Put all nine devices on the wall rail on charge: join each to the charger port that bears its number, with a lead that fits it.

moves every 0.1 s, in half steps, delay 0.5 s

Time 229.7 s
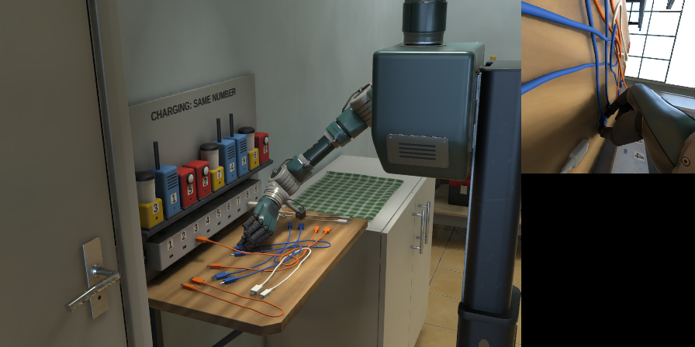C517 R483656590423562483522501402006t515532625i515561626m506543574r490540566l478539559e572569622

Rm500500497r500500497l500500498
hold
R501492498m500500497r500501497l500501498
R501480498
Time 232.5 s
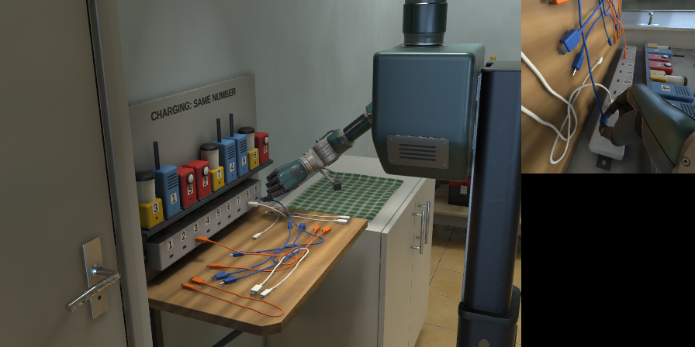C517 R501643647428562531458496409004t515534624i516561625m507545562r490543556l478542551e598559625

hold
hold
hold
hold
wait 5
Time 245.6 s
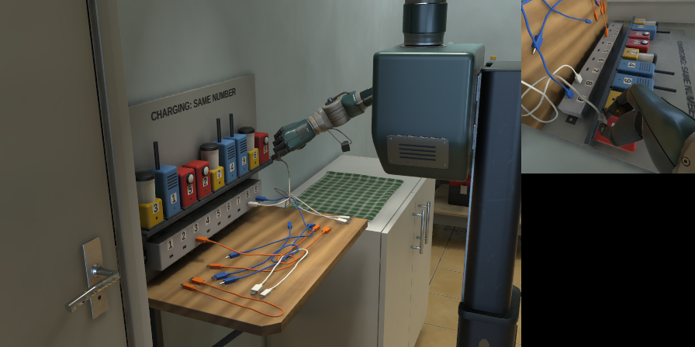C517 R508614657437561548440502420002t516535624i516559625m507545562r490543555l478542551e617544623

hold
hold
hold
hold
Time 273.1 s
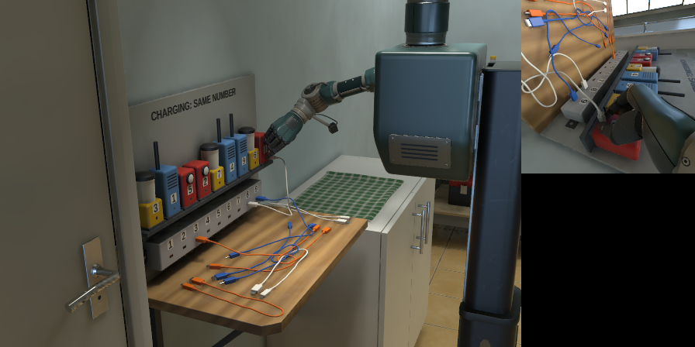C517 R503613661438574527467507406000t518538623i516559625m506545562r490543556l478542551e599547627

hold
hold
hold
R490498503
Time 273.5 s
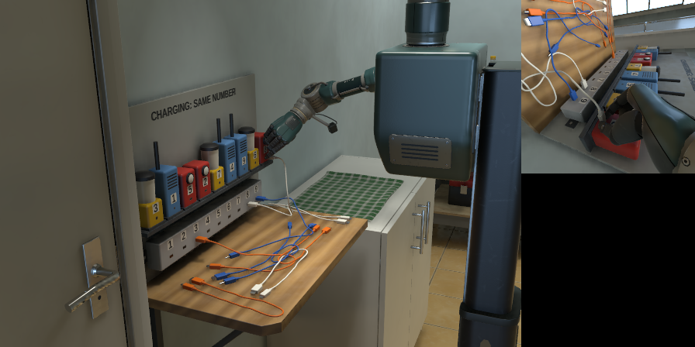C517 R503613661438574527467507406000t518538623i516559625m506545562r490543556l478542551e599547627

R493496499
R488496503
R482496506
Rt496531484
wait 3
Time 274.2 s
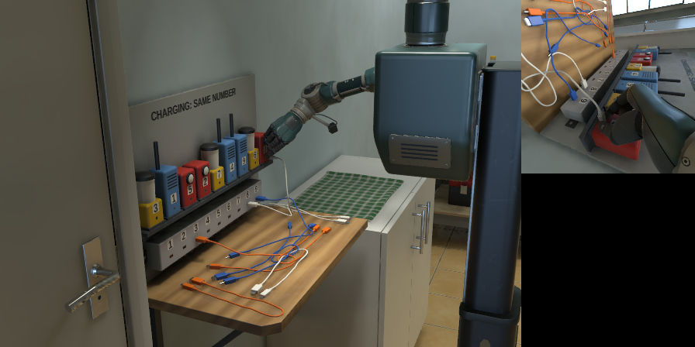C517 R503613661438574527467507406000t518538623i516559625m506545562r490543556l478542551e599547627

hold
hold
R493498499t494530484i507462477
R499498494t498523490i506470485
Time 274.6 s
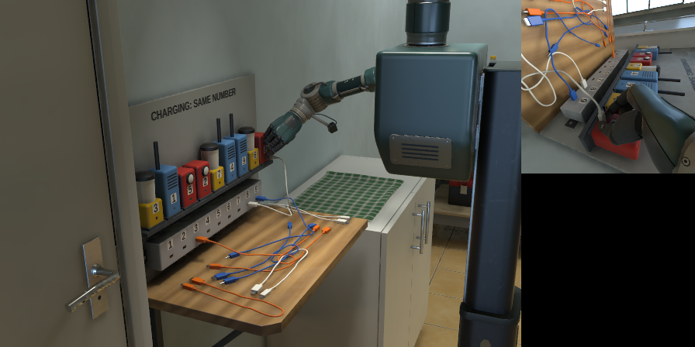C517 R503613661438574527467507406000t519538623i516559625m506545562r490543556l478542551e599547627

R501498496t498509497i501489496
Rt501500500i500501500
Rt501499500i500502500
Rt500499500i500502500
R499498494t500498500i500501500
Rt499496500i500503500
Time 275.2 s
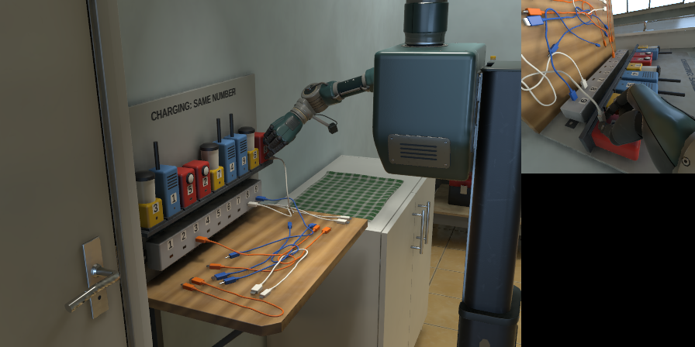C517 R503613661438574528466507406000t518538623i516559625m506545562r490543556l478542551e600547627

Rt499496500
Rt499496500i500501500
hold
Rt499497500
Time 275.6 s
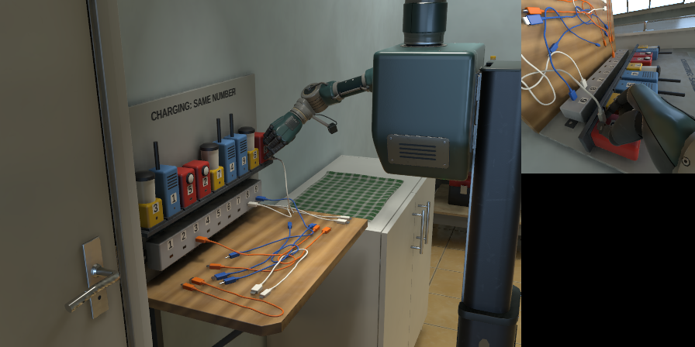C517 R503613661438573528466507406002t520536623i516562626m506545562r490543556l478542551e600547627

hold
Rt499499500
hold
hold
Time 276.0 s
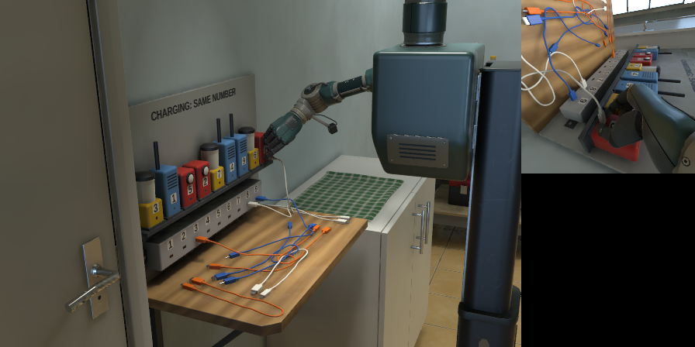C517 R503613661438573528466507406007t519533623i516564626m506545562r490543556l478542551e600547627

R507492495t499500500
R512486491
R520476488t499500501m500500502r500499502l500499501
R528470484t498499501m500499507r500500504l501498506
R538476474m500499505r500499504l500499504
R547486463t498499501i499500500m500499507r500498506l500499503
R556492442m500500505r500498505l500500502
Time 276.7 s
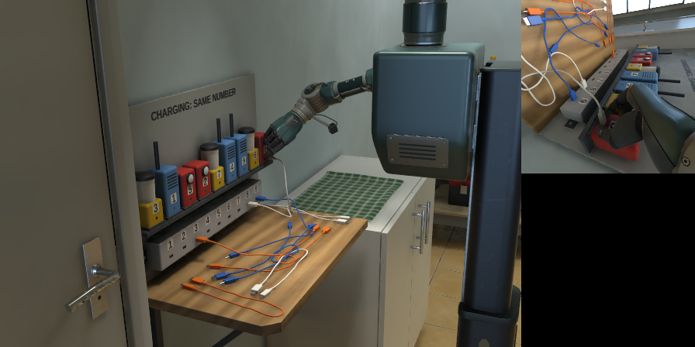C517 R503613661438573528466507406008t518531623i516564626m506545562r490543556l478542551e601546627

R565494424t499499500m500500505r500499504
R566498412l500500502
R562500411m500500502r500500502l500500502
R554502415e564488464
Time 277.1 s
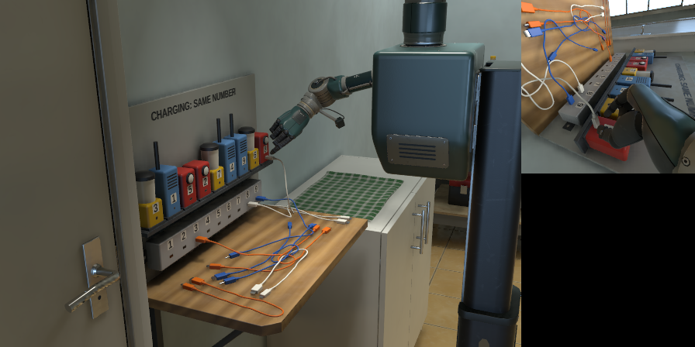C517 R509608657438573528466507406009t517530624i516564626m506544568r490543560l479540555e609544625

R545502423e556490465
R533504442l501500501e538496474
R521506460e524496483
R510504477l500499501e512498491
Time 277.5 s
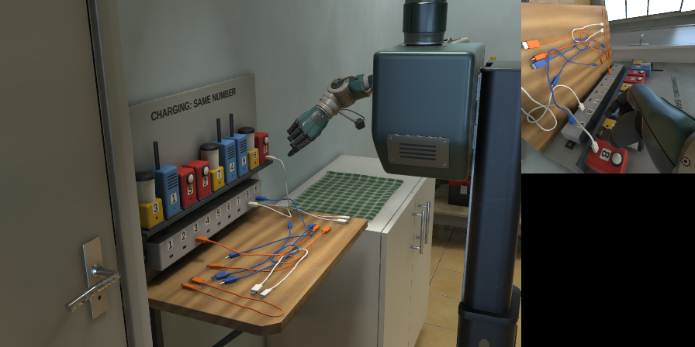C517 R522607643438573528466508406010t516529624i515564626m507543573r490541565l478540557e626540619

Re501500498
hold
hold
hold
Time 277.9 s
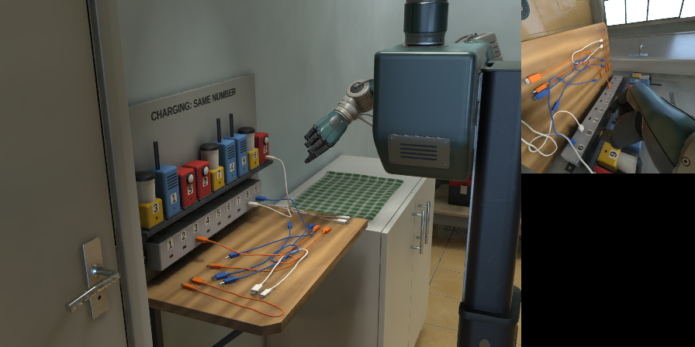C517 R532607627438573528466508406010t515529624i515564626m507543574r490541566l478540559e638538612

R497500498500502500500
R488500499499506502500
R478502498499508504500
R471504498498512506500
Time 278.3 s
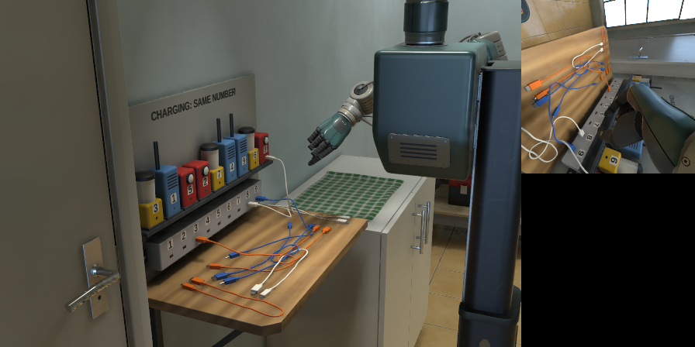C517 R533608625438573528466507406010t515529624i515564626m507543574r490541566l478539560e639537611

R466506498497516508500
R460506499497520508500
R457508499494522508500
R454510500493526509500
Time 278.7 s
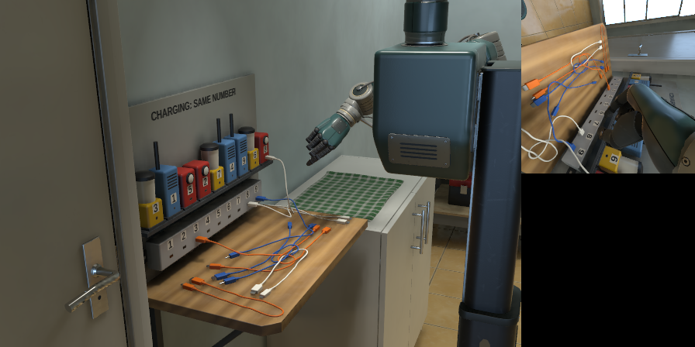C517 R532608625438573529464506407010t515529624i515564626m507543574r490541566l478539560e638538611

R452512500493530509500
R452514500493532509500
R453518501491536508500
R459524501489540507500
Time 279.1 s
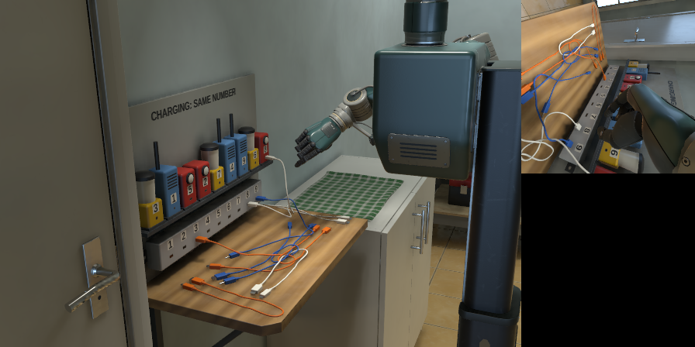C517 R522610626438570536450500413010t515529624i515564626m507543574r490541566l478539560e633539615

R463526499489542507500
R470528499491544505500
R478532498490546503500
R488538496492546501500
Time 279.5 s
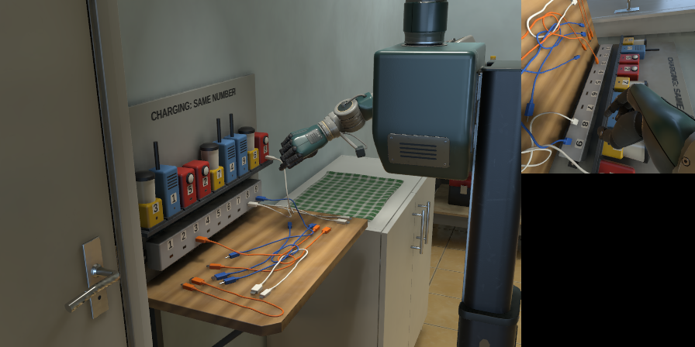C517 R513613627442569544434492426010t515529624i515564626m507543574r490541566l478539560e628540618

R501542493493546499500
R510544490495548496500
R519544489497548495500
R527544485498546493500
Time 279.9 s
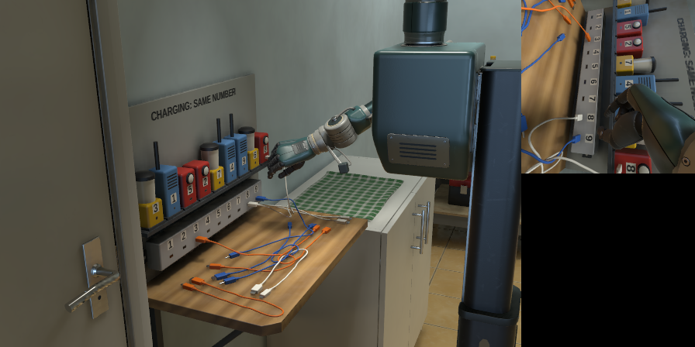C517 R507620629456570555414484451010t515529624i515564626m507543574r490541566l478539560e618544622

R536542483500544490500
R542538479501542488500
R547532476504538488500
R548526474507536488500
